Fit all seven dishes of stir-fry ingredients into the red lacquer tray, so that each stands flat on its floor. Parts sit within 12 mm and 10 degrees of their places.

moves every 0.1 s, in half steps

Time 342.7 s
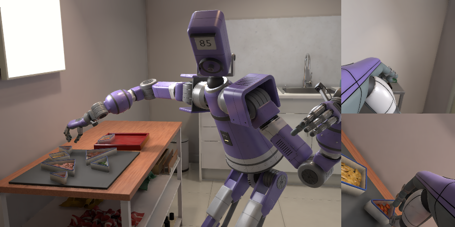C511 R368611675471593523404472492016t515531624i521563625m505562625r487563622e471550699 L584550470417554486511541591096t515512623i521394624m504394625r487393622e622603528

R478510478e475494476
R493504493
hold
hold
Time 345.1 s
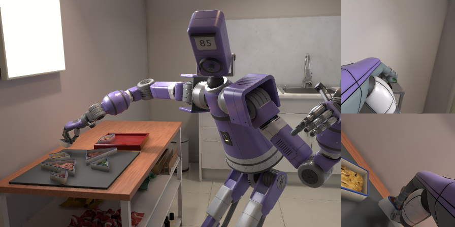C511 R366610674471593523404472492000t516539624i521555625m504554625r487551622e468550696 L584550470417554486511541591096t515512623i521394624m504394625r487393622e621603528

R517456512500508500500
R522470516500510500500
R520484516500510500500
R513494511
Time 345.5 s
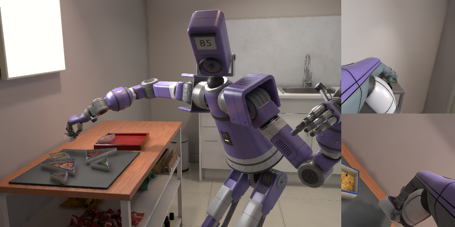C511 R370605677473593525404472499000t516539624i521555625m504554625r487551622e472549700 L584550470417554486511541591096t515512623i521394624m504394625r487393622e621603528

hold
hold
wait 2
R511500509500506500500
R524500522500512500500t500518493r501497498
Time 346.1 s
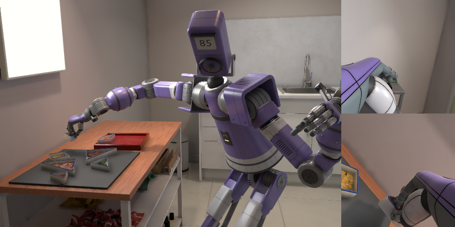C511 R372605678473593526404472501000t516539624i521555625m504554625r487551622e473549701 L584550470417554486511541591096t515512623i521394624m504394625r487393622e621603528

R544500536502518500500
R561500548502526500500
R572500557502532498500
R574500559502532498500e551512531
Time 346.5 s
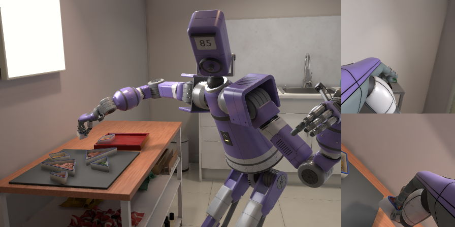C511 R384605688479593531406472518000t516539624i521555625m504553625r488550621e481550707 L584550470417554486511541591096t515512623i521394624m504394625r487393622e621603528

R577502562502532498500e553516529
R577502562502534496500e553516527
R577504560502534496500
R577508560502534496500
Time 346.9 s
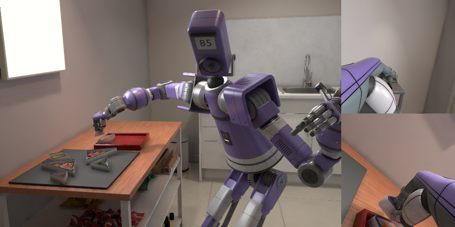C511 R402605701489593536413474541000t516539624i521555625m504553625r488550621e493554713 L584550470417554486511541591096t515512623i521394624m504394625r487393622e621603528

R575508561502534498500
R572510559502532498500
R557512548500524496500e537512510
R542512536500518496500
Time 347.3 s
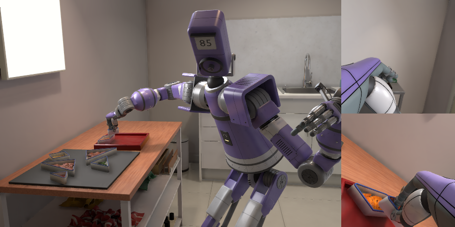C511 R417607714499593538424475559000t516539624i521555625m504553625r488550621e503555716 L584550470417554486511541591096t515512623i521394624m504394625r487393622e621603528

R522506518502510498500
R509502505502504500500
hold
hold
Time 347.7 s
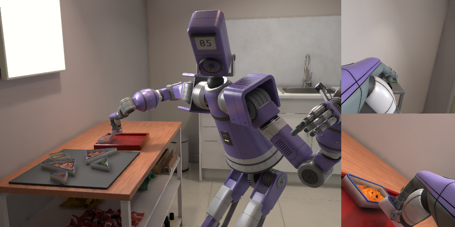C511 R420608716501592538426475563000t516539624i521555625m504553625r488550621e505556717 L584550470417554486511541591096t515512623i521394624m504394625r487393622e622603528

hold
Rt499518493m500496499r500498499
R498498498
hold
hold
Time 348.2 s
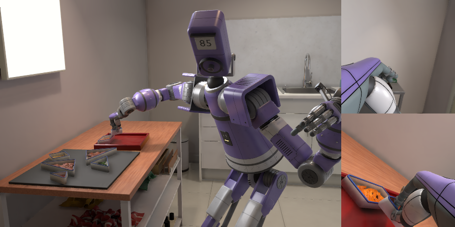C511 R420608716501592538426475563000t515539624i521555625m504553625r487550621e504556717 L584550470417554486511541591096t515512623i521394624m504394625r487393622e622603528

hold
R500512502498500498500
R500522502
R500524500500498498500
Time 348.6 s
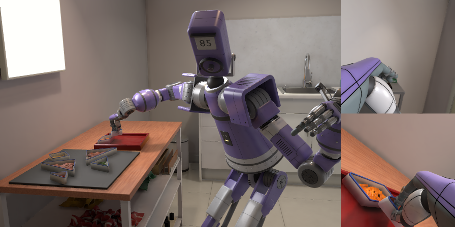C511 R420611716502593537426476563000t515539624i521555625m504553625r487550621e504556717 L584550470417554486511541591096t515512623i521394624m504394625r487393622e622603528

R500522500
R500520500
R500518500
R500518500
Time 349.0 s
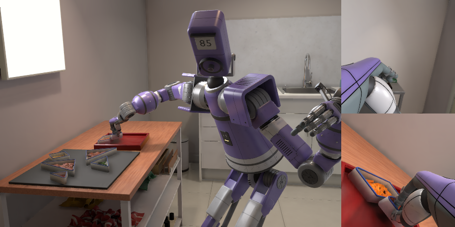C511 R420615716502593538425476562000t515539624i521555625m504553625r487550621e503555716 L584550470417554486511541591096t515512623i521394624m504394625r487393622e622603528

R498518500
R496518500
R498516500
R500510500
